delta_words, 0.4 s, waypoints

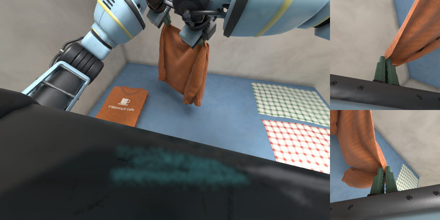R 131 176 435, 37 68 63, 60 -69 40, 5. L 13 176 622, 29 64 71, -59 71 -40, 2. Base. Head 14 54. Camera 1431, 0 81 58, 100 0 0

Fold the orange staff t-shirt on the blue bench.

R left 27 near 45 tipnear 5 cw 9 tipleft 7 open 2 L right 4 near 27 tipnear 5 cw 9 tipleft 7 close 1 B500500500 E500499
